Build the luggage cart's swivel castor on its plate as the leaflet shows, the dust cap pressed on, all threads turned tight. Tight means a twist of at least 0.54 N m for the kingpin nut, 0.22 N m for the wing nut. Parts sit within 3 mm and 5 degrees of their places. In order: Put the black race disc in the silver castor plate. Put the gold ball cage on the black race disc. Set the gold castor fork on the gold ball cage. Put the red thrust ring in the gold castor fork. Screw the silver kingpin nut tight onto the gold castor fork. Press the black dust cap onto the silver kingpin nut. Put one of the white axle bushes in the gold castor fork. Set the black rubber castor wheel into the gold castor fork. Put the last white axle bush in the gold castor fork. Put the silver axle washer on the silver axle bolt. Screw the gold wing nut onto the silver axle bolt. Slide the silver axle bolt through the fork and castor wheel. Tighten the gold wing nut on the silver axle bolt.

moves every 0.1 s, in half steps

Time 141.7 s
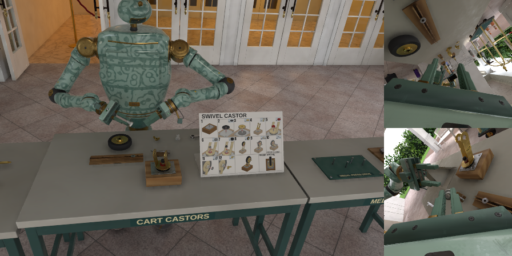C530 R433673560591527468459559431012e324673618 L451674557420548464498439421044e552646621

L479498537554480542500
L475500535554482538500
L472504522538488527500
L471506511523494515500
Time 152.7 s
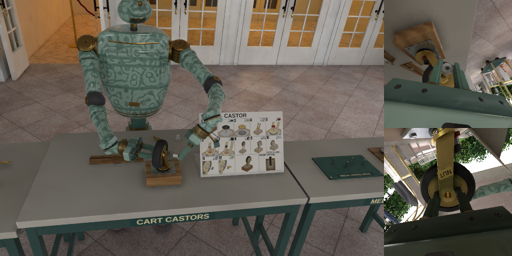C530 R474680509597497477522483596035e387660583 L496684504445581482479466408025e531633586

hold
hold
L482502505
L466504511500498500500
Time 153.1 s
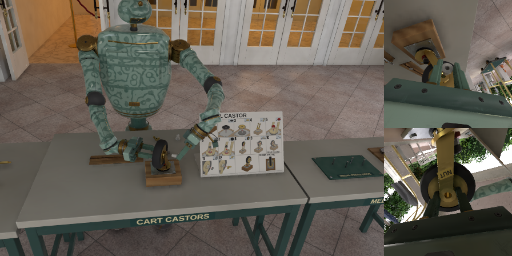C530 R474680509597497477522483596035e387660583 L493684504445581482479466408025e531633586

L462504512
R501494502 L468502510500498500500
R506494501 L473500507
R510494500 L477498506
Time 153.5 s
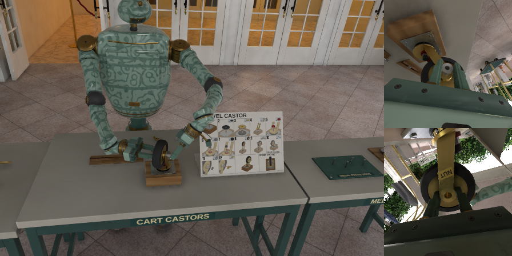C530 R474680509597497477522483596035e387660583 L487685506446582481481466408025e532634587

R510494500 L482496505
hold
R511494502
hold
L486498505
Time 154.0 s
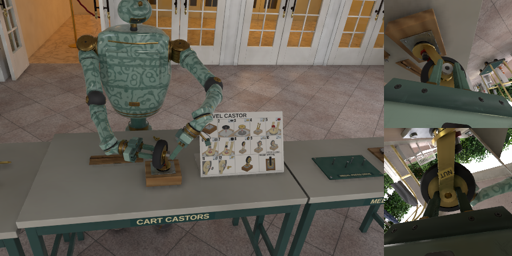C530 R474680509597497477522483596035e388659582 L487685506446582481481466408025e532634587

R511494502 L479498508
R513494501 L471498508
L463498509
L458498510
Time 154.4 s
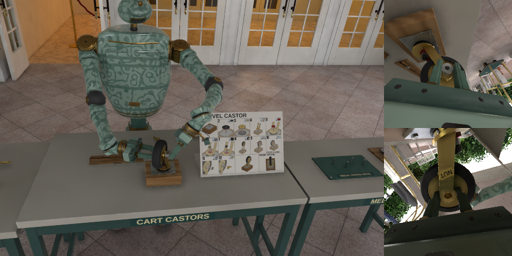C530 R473680509597496478521483596035e388659582 L486685506448583479482466408025e533634587

R518494502499502498500 L459498512
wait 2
L470500509502506506500
hold
L469500508
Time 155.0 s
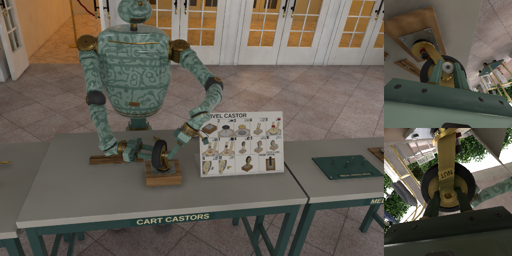C530 R473680509597496478521483596035e388658582 L485685506448583479482466408025e533634587

R520492503
hold
L469500508
hold
hold
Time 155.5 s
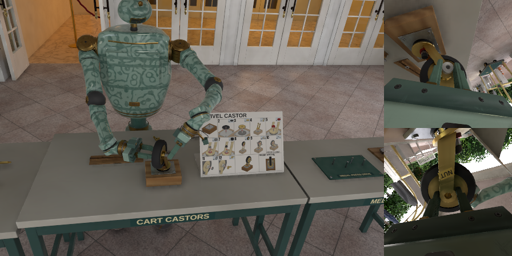C530 R473680509597496478522483596035e388659582 L485685506448583479482466408025e532634587

R522492507
R521492509
L472500505
hold
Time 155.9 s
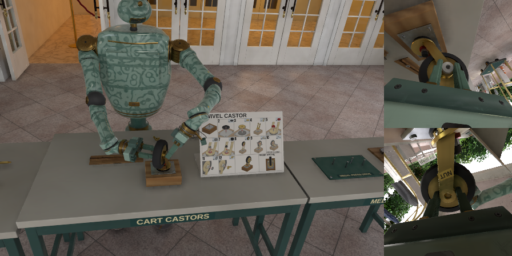C530 R474680509597497476523483596035e388660583 L483685506447582481480466408025e532635587

hold
R506494505 L492498503
R501498504500498500516 L498498501500500503517
R501498504 L500498500500500503500
hold
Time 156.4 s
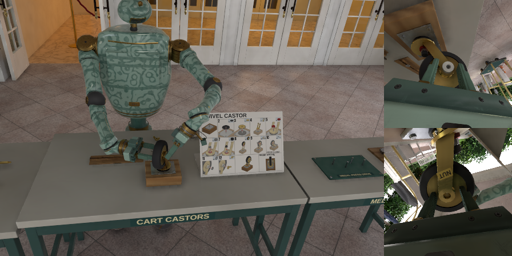C530 R474680509597497477522483596051e387660583 L483685506446582481480466408042e532635587

R500500503
L501500502
hold
hold
